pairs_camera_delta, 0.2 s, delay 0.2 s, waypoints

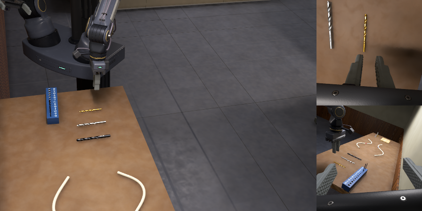R -609 -412 1929, 57 57 -59, -70 -3 -71, 110. L -257 -83 1863, -11 88 46, -28 -47 84, 20. Camera 1158, 7 -80 -59

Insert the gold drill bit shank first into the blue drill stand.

R: position x=+0 y=+0 z=+0 rotation rx=+0.0 ry=+0.0 rz=+0.0 | L: position x=-27 y=+70 z=+10 rotation rx=+13.0 ry=+12.2 rz=-19.6
